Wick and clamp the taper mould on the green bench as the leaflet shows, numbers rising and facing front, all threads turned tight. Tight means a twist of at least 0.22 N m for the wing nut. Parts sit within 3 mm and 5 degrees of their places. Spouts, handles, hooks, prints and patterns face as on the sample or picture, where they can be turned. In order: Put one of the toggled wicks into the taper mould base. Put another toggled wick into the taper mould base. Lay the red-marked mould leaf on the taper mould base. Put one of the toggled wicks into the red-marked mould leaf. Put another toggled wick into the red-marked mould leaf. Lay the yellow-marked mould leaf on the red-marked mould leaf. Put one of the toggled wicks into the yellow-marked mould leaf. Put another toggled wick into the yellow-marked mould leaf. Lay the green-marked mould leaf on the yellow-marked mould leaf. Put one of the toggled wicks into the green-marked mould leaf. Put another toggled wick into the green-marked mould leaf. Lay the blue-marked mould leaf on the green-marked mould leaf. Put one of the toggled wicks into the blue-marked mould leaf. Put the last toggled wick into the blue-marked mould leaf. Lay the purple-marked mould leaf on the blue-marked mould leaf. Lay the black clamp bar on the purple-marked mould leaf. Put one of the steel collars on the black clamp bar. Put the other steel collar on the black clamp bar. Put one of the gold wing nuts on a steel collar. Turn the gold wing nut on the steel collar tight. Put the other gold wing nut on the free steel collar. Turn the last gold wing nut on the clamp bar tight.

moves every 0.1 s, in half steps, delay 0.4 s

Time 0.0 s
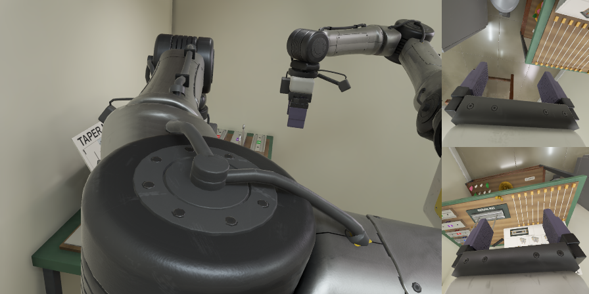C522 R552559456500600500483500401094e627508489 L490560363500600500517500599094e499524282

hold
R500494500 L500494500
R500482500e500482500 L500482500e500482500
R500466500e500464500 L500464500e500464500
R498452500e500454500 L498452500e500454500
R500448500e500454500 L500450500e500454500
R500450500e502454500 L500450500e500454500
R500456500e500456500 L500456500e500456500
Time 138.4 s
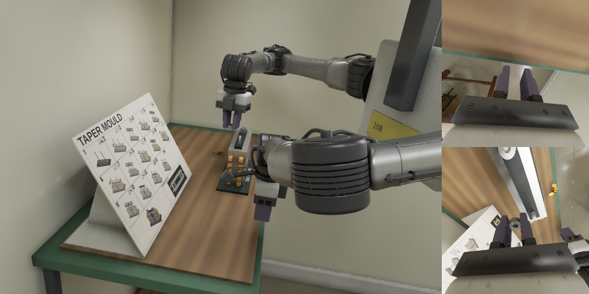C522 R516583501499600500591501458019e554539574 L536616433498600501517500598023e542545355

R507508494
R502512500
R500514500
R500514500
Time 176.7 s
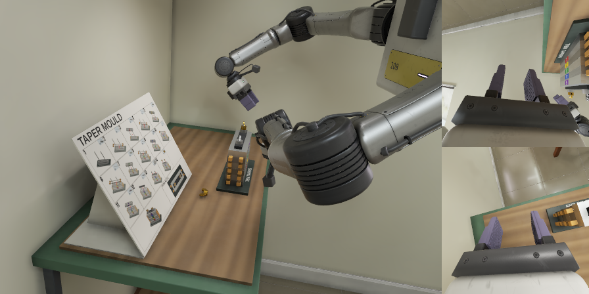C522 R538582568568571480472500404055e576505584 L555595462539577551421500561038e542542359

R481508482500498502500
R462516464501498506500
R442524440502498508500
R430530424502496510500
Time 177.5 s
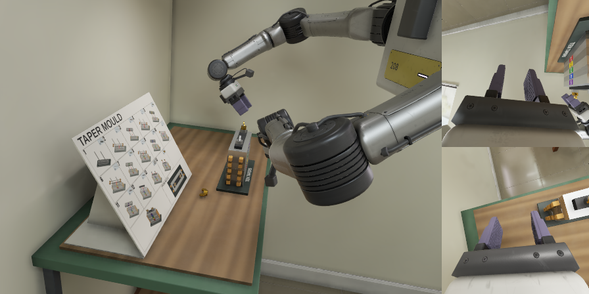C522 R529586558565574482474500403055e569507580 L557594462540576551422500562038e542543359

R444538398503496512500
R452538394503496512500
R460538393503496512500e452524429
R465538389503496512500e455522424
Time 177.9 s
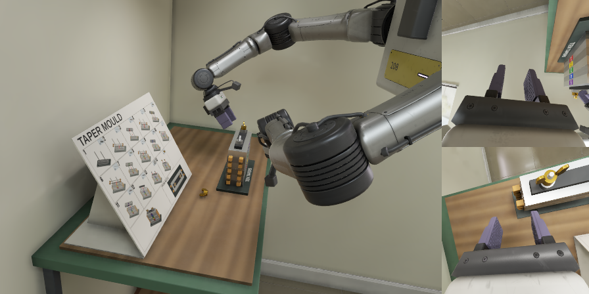C522 R515594538560579485477499403055e554513568 L557594462540576551422500562038e542543359

R471536388501496512500e462524427
R477536386501496512500e468526426
R485538388503496512500e471526425
R490534389503496512500e475524424 L500500500
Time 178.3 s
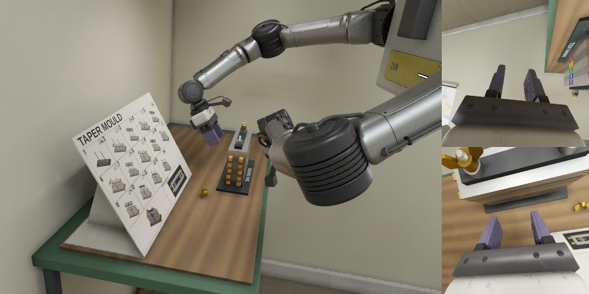C522 R505602516554584489480500402055e543519553 L556594462540576551422500562038e542543359

R494530401502496510500e484522432
R500526414502498508500e487520439
R501520438499498506500e491514455
R500512459499498504500
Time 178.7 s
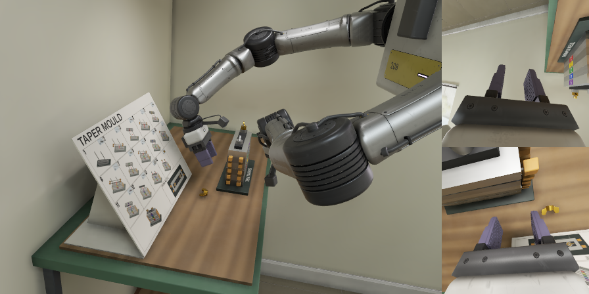C522 R500610491547588492483500401055e535524536 L556594462540576551422500562038e542543359

R500506482
R501502494
hold
R500500500
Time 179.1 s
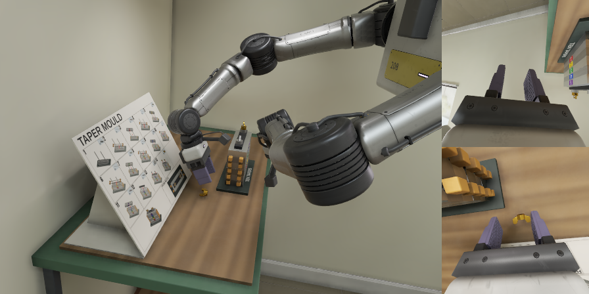C522 R500615475542590494486500401055e532528523 L556594462540576550422500562038e542543359

hold
hold
hold
R500524500
R502546501500502502500
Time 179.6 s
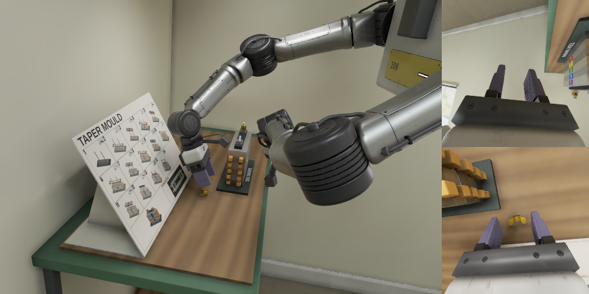C522 R500615473542591494486500401055e532529521 L556594462540576551422500562038e542543359

R504550499
R502540500500500500474
R498522500502500500500
hold
hold
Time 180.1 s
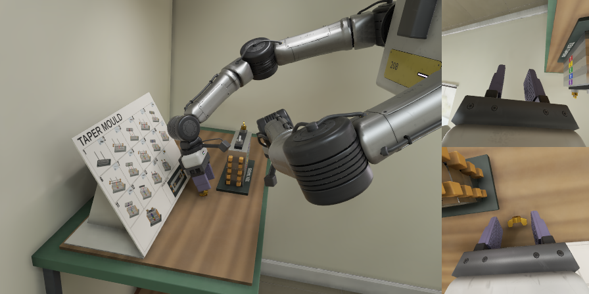C522 R500620473542591494485500401055e533532519 L556594462540576551422500562038e542543359

hold
hold
R500496500499500502500
R500472500499498504500
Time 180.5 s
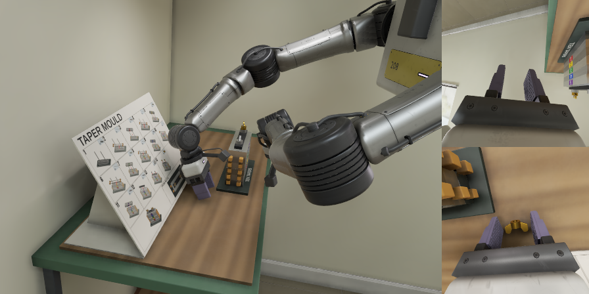C522 R500626473542591494485501401049e534536516 L556594462540576551422500562038e542543359

R499446502498496509500e490450544
R497434505494490526500e492428570
R500436508490484544500e500422584
R504438507488480552500
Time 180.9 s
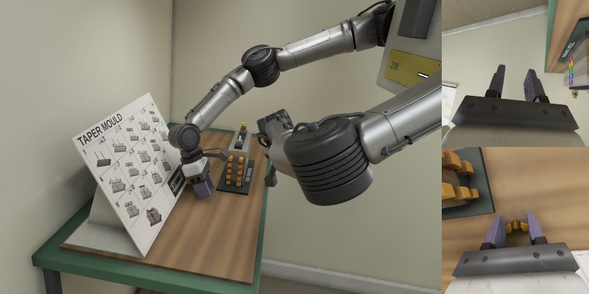C522 R500625473541591494485500401041e534536517 L556594462540576551422500562038e542543359

R504442507488480554500
R506444507487480555500
R508448508487480555500
R513452511488478554500
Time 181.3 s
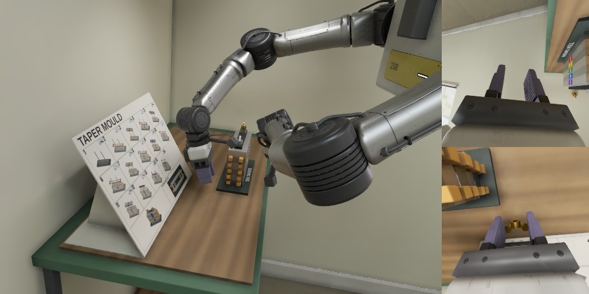C522 R500613474523597493493494400041e532523530 L556594462540576551421500562038e542543359

R515456511488478554500
R515458513487478557500
R516460515487480557500
R518460516487480557500
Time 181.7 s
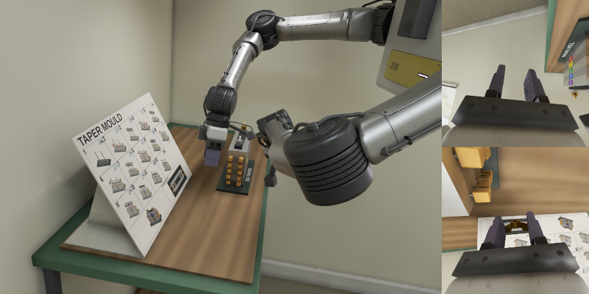C522 R501601476485598484511486402041e537511545 L556594462540576551421500562038e542543359

R521462518487480557500e573542565
R523464519489480556500e576540558
R525468519490480554500e576540550
R520476514491486541500e560532535
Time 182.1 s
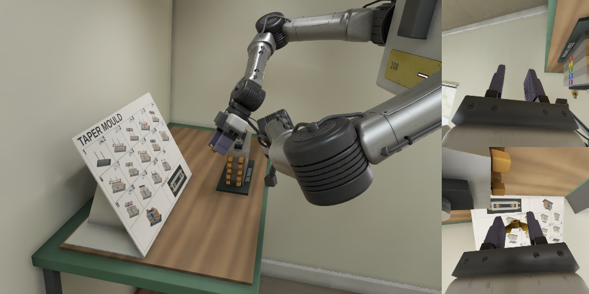C522 R505592479451582471533486406041e548514560 L556594462540576551421500562038e542543359

R513486509494490528500
R505490505498494517500
R503496503498496509500
hold
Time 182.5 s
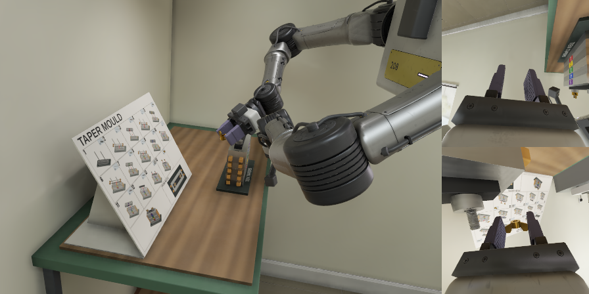C522 R510584482429555456550495414041e563522573 L556594462540576551422500562038e542542359

R500500502500500502500
R498498500
hold
hold
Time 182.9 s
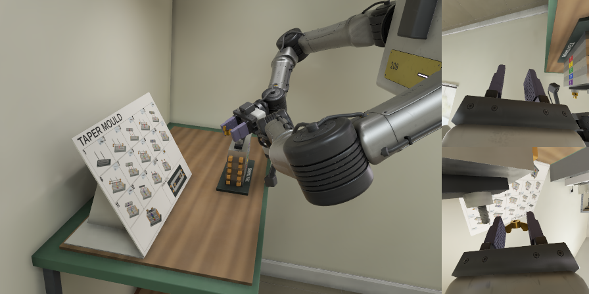C522 R512581484424543450555500416041e569525576 L556594462540576551421500562038e542543359

hold
R512504516
R526506531
R537510542500500498500
R538510544
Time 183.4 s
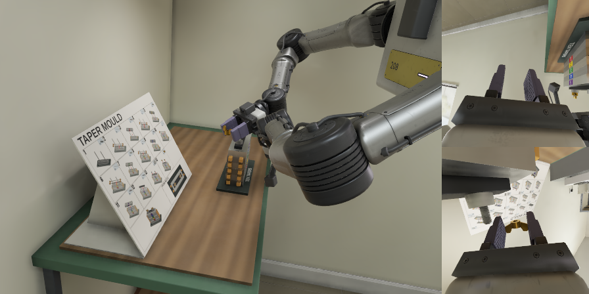C522 R512581484424542450555500416041e570525576 L556594462540576551422500562038e542543359

R531508536
R523506525
R514504515
R509504512
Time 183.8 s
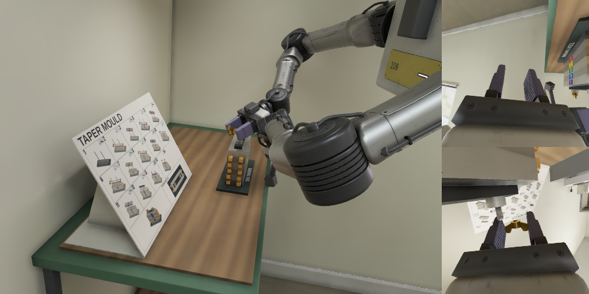C522 R516582489424542450555500416041e576524580 L556594462540576551422500562038e542543359

R504508507
R500512502
R500514498
R500514500e493504496
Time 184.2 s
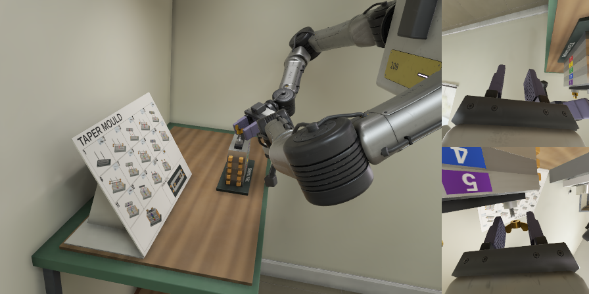C522 R522584495424543450555500416041e583523584 L556594462540576551421500562038e542543359

hold
R500502500
hold
hold
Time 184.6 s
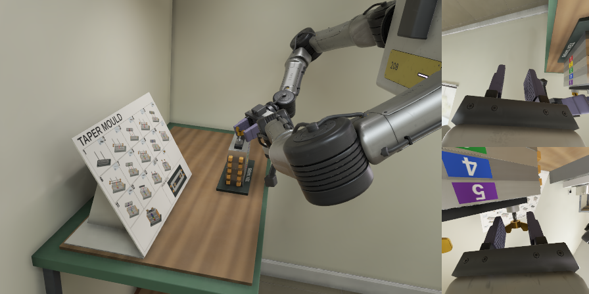C522 R522586496424542450555500416041e584524584 L556594462540576551421500562038e542543359

hold
R500502500
R500506500500500500514
hold
hold
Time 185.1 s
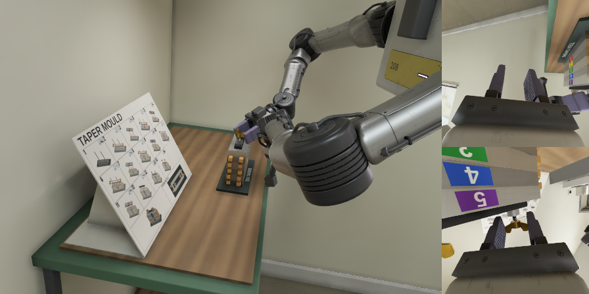C522 R522587496424542450555500416041e583524584 L556594462540576551422500562038e542543359

hold
hold
hold
R498498500501502498500
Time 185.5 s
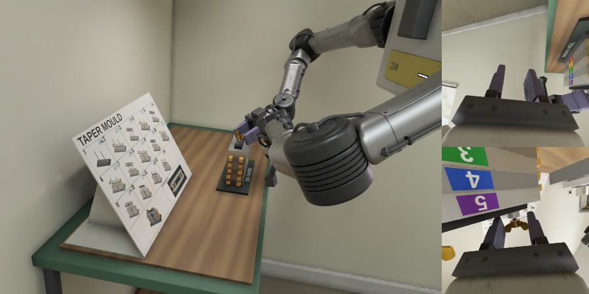C522 R522588496424542450555500416047e583525583 L556594462540576551422500562038e542543359

R491492496507502488500
R485486489513500478500
R480478486520498471500
R480478486521498468500
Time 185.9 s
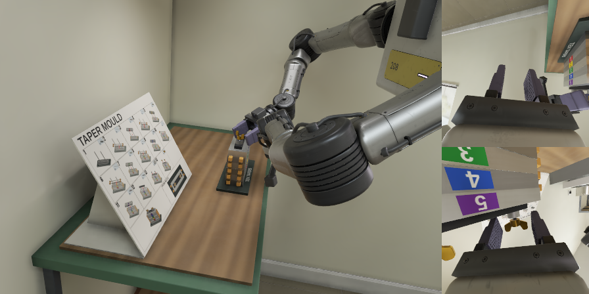C522 R522588496424543450555500416055e583525583 L556594462540576551422500562038e542543359

R485482489518500473500
R491488490514500480500
R500494482e467480483
R507498478
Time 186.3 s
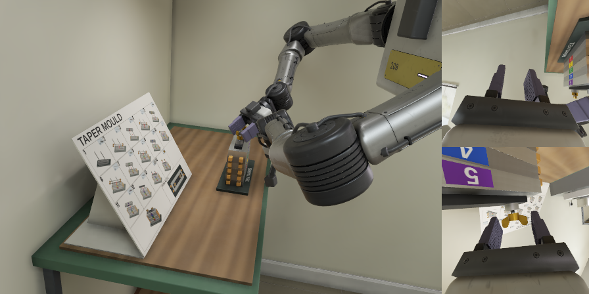C522 R519584494433560456555500416055e576519582 L556594462540576551421500562038e542543359

R519500495
R531500517500498498500
R544500518
R548502503500498500500
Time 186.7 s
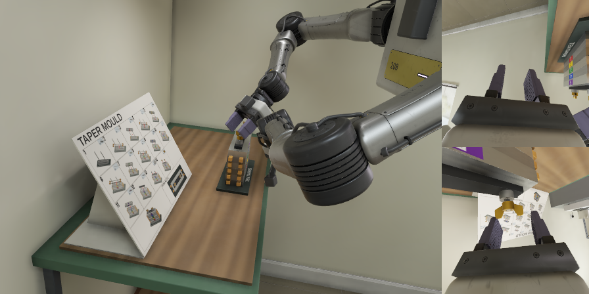C522 R518582491441570461555500417055e567511578 L556594462540576551422500562038e542543359

R542504479500496500500
R528502462
R505500453500496500500e458510471
R486500452
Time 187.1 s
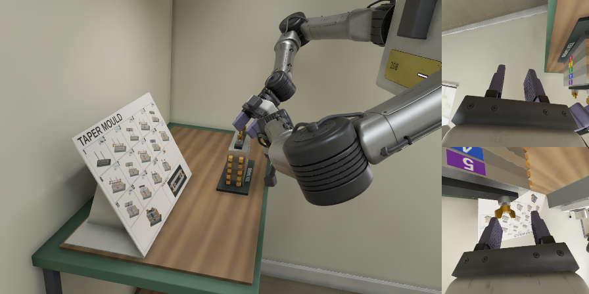C522 R524582493441571460556500417055e570511580 L556594462540576551422500562038e542543359

R467502467500496500500
R459502483
R456502505498496499500
R461500526
